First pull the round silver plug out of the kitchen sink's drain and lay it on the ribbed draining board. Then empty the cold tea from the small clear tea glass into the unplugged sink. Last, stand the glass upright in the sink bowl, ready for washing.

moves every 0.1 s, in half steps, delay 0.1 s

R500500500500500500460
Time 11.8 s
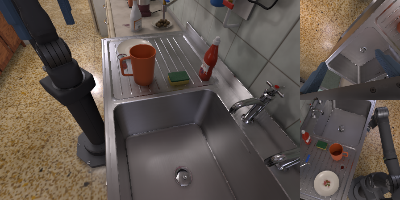C550 R445541329510598480534515593110

R505506498499496502460
R510516496497490501460
R521530491495484502500
R531542487492476503460
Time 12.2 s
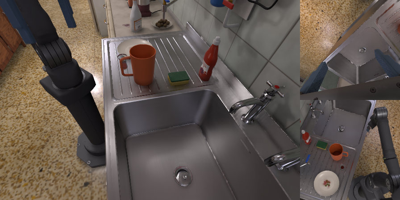C550 R447544328510597479528518594087

R539554483490468504460
R542558482487464506476
R543562483487464506500
R546562482489464506500
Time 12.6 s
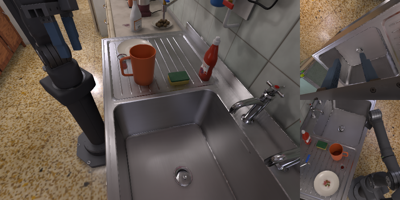C550 R456556324511596474504526596045

R544562481489464506500
R544562481490464504500
R545562484490464504500
R545562484489464506500
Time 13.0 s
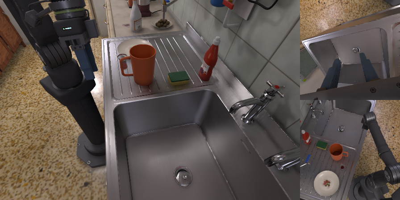C550 R465570320515594470477533592045

R543562483491464507500
R545562484491464507500
R545564484491464507500
R545562485491464507500
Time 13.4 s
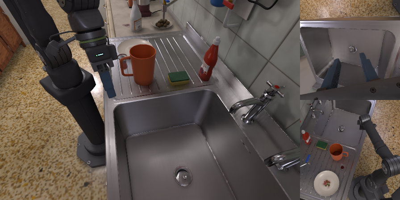C550 R475583317518593467452537579045

R543562485491464507500
R545564484489462506500
R543562483491464507500
R543562485491464507500
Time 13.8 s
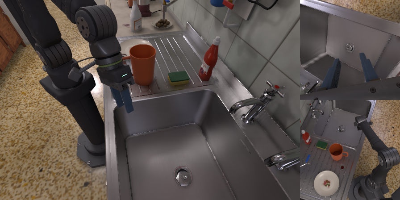C550 R484596313521592466431538561045

R545564485491464507500
R545564485491464507500
R545564485491464507500
R545562485491464507500
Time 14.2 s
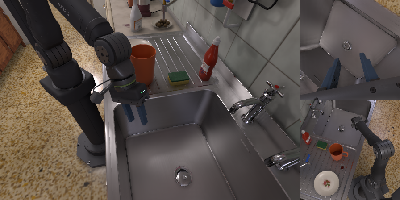C550 R493610310525591466415537537045

R545564485491464507500
R542562487491464507500
R542564487490464509500
R545564485490464509500
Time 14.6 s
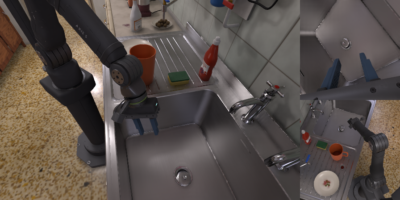C550 R503624307528590467406533511045

R545564485491464507500
R544566487491464507500
R541564488490464509500
R542564487490464509500
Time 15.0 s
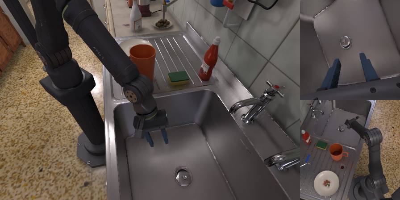C550 R512637304531590469405527483045

R542566487491464507500
R542566487491466507500
R542566487490464509500
R542568487488464508500
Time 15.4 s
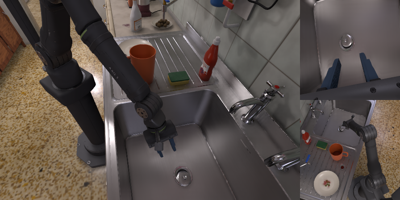C550 R521652301533590471412519457045

R542568487488464508500
R542570487488464508500
R545572485490464509500
R543572485491466507500
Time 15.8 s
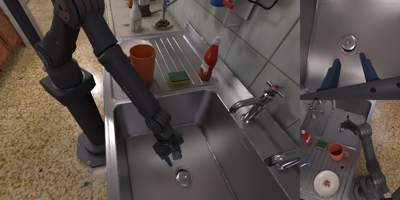C550 R530667298535590473425509434045

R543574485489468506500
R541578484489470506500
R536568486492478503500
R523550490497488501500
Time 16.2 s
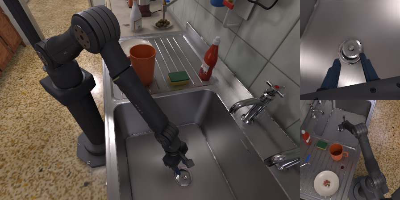C550 R539682295536590474440501420045

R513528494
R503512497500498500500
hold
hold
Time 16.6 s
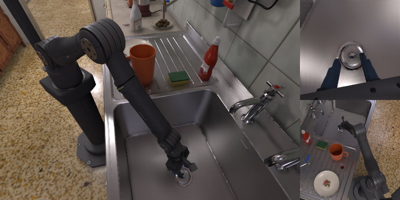C550 R540686294537590475442500418045

R500502500
R501514498
R501530496
R505542493
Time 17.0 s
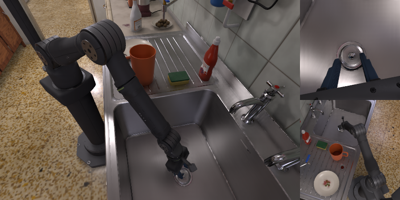C550 R540689294536590475442500418045

R508544490
R510540491499502502500
R509526493
R506512496500500500500
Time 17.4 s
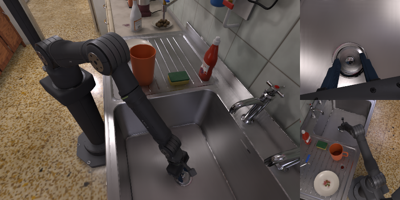C550 R542697292536590474442500419045

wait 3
R500500500500500500460
R500500500500500500460
R500500500500500500460
hold
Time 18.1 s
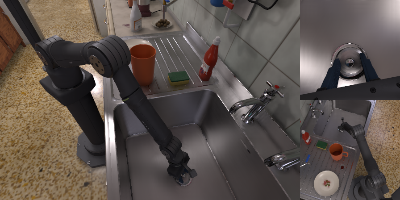C550 R542697291536590474442500419045

hold
R500500500500500500475
hold
hold
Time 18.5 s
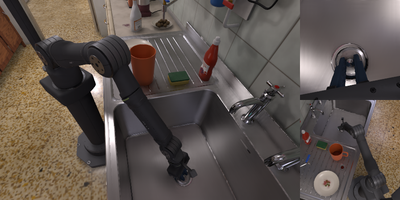C550 R542697291536590474442500419019

R502492501
R501478503
R503458508500498500500
R503440519
R507422531499496502500
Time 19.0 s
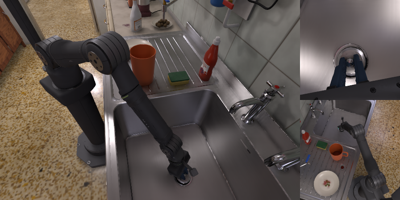C550 R543691293536590475443500418019

R508414544499494504500
R509410553499492504500
R510410560501492503500
R510412562501492503500
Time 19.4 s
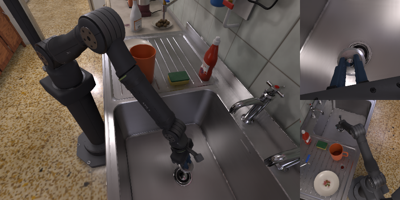C550 R545673302536590475447498416019

R510414562499490502500
R510414566499490504500
R511414569500490504500
R509418568500490504500
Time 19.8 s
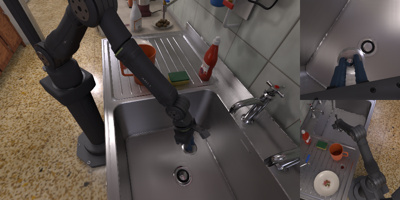C550 R547655316535591477452497412019

R507420569501490503500
R507420574501490503500
R507422574500490504500
R507424580500488504500
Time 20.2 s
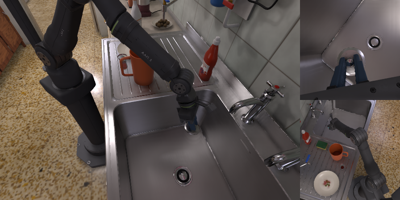C550 R548638331535592480459496409019

R506430582500488504500
R505432586503488503500
R502440587503488503500
R497444594503486503500
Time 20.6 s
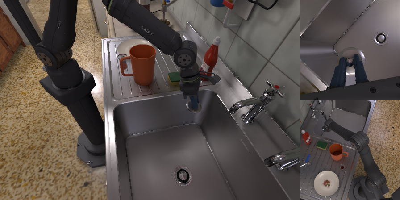C550 R550623349534593484467496406019

R495450599502486505500
R492456602503486503500
R490466601502486501500
R487472603502484501500
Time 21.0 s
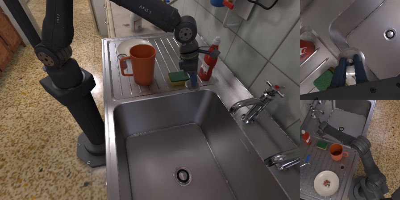C550 R548613370533594488477496403019

R484478605502484501500
R479486608503484497500
R476498604504482495500
R470512602503480493500
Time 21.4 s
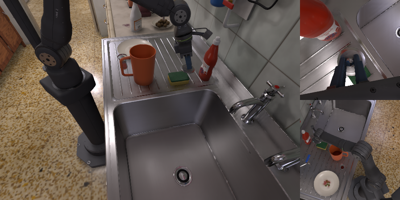C550 R545609392535593494488498401019

R464528595504478491500
R464546578504478491500
R470560555503482493500
R476564533502486494500
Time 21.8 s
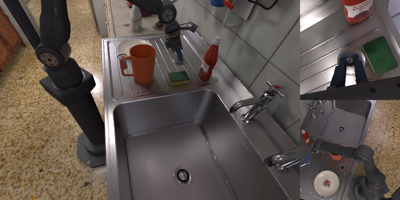C550 R538616411541591501504500400019

R485552516501492496500
R491540505
R495530502501498498500
R497518501
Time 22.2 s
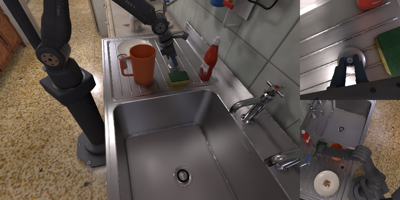C550 R535626414543590504509500400019

R500510500
hold
hold
R500500500
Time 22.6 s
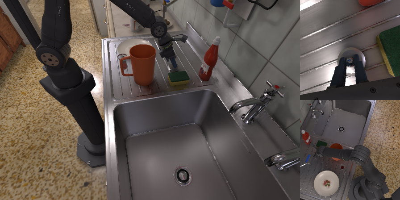C550 R535628414544590504509500400019

hold
hold
hold
R500500500500500500521
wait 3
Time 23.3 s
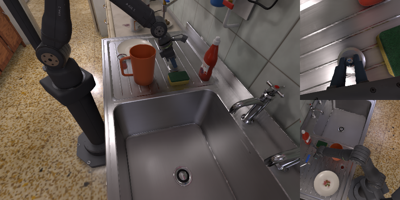C550 R535628414544590504509500400021

hold
hold
R498494499
R494482500
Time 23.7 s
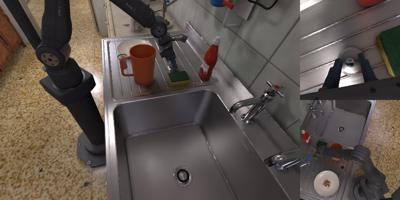C550 R535628414544590504509500400040

R484464502498502499500
R473444509496502500500
R460432514492504499526
R446426517490508498500
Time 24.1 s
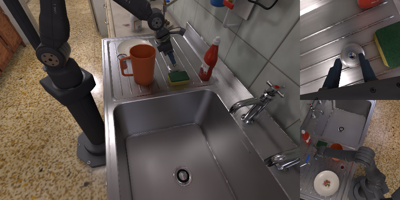C550 R529617416544590501508497400040

R431424522489512496500
R419432524490516492500
R411450523491520490500
R400462518494524489500
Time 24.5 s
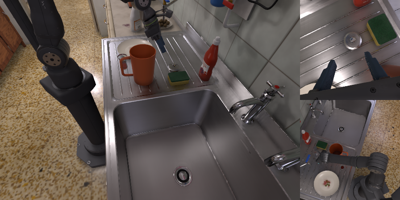C550 R512603421549587489496490401066

R399474511496524488500
R395482505498526484500
R393492498498526482500
R396500491501526481500
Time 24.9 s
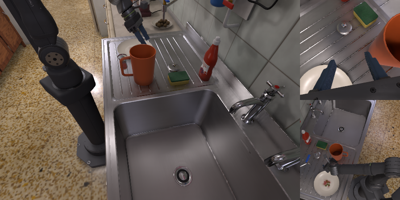C550 R491599422555580477477489403066

R393506483502528479500
R394514479501528477500
R402522476500526478500
R415530477501522481500
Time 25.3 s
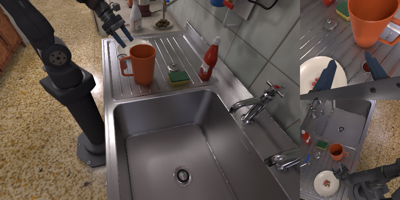C550 R468601418563570466457495410066

R435532479502518484500
R455528484500514489500
R472520489500510494500
hold
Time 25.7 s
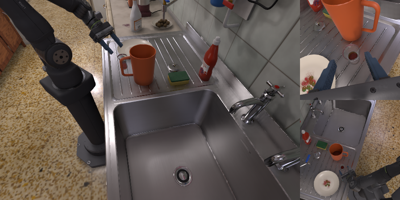C550 R458606415565564460448500415066

R496504499500502500500
hold
hold
R508514497
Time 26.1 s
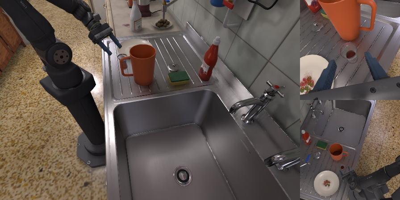C550 R457607415565564460447500415066

R516530491
R527544487
R535554484
R535556482
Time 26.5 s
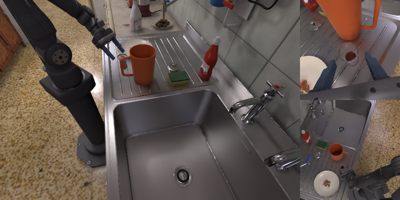C550 R463616412565564460447500415066

R531546482
R525534486
R517522490
R509510495
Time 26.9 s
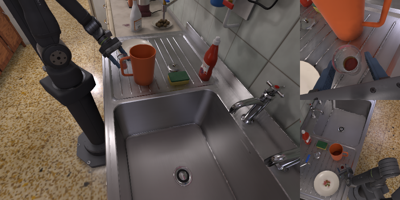C550 R468623409565564460447500415066

hold
hold
R500500500500500500460
R500500500500500500460
R500500500500500500460
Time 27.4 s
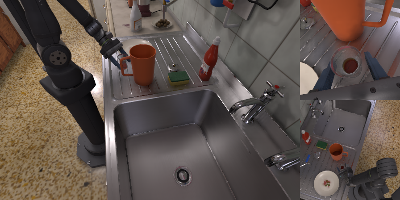C550 R469624409565564460447500415058

R500500500500500500460
R500500500500500500460
hold
R500498500
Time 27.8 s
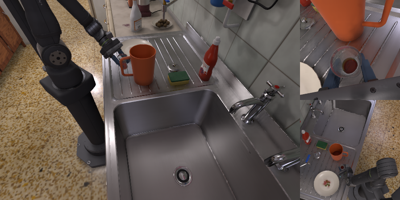C550 R469624409565564460447500415040

R504486501
R510472506
R522458515500498500500
R537450526498496499500
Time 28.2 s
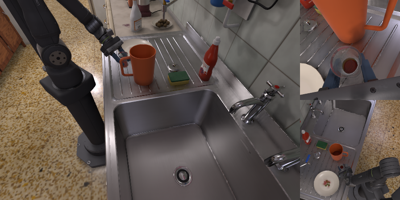C550 R471619410565564460448500415040

R553442534501494498500
R568438540501492498500
R581436539500492500500
R589438531500492500500
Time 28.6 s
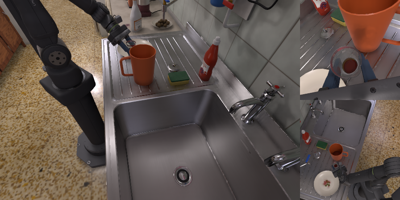C550 R485606418567564463452500412040

R591442515500492500500
R593448498500494500500
R599454479501496498500
R597462463501498498500
